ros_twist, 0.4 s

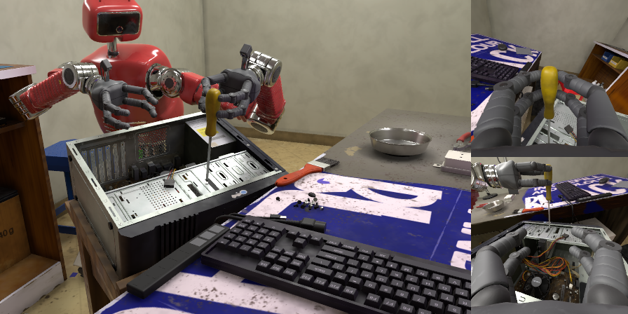R 584 411 867, 22 93 -31, 96 -27 -13, 70, tips 18 -43 146, 18 43 147, -18 43 147, -18 -43 147. L 654 653 922, 98 -9 -17, -5 -98 21, 20, tips 18 17 146, 18 -18 145, -18 -16 146, -18 17 146. Camera 1417 1043 1104, -86 -39 -33, -40 91 -2

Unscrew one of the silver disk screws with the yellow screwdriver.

right_twist: {linear: {x: 0.000, y: 0.000, z: 0.000}, angular: {x: 0.00, y: 0.00, z: 0.00}}
right_gripper: {position: 0.071}
right_thumb: {thumb_x: 0.000, thumb_y: 0.000, thumb_z: 0.000}
right_index: {index_x: 0.000, index_y: 0.000, index_z: 0.000}
right_middle: {middle_x: 0.000, middle_y: 0.000, middle_z: 0.000}
right_ring: {ring_x: 0.000, ring_y: 0.000, ring_z: 0.000}
left_twist: {linear: {x: -0.002, y: -0.003, z: -0.007}, angular: {x: 0.00, y: 0.00, z: 0.00}}
left_gripper: {position: 0.005}
left_thumb: {thumb_x: 0.000, thumb_y: 0.000, thumb_z: 0.000}
left_index: {index_x: 0.000, index_y: 0.000, index_z: 0.000}
left_middle: {middle_x: 0.000, middle_y: 0.000, middle_z: 0.000}
left_ring: {ring_x: 0.000, ring_y: 0.000, ring_z: 0.000}
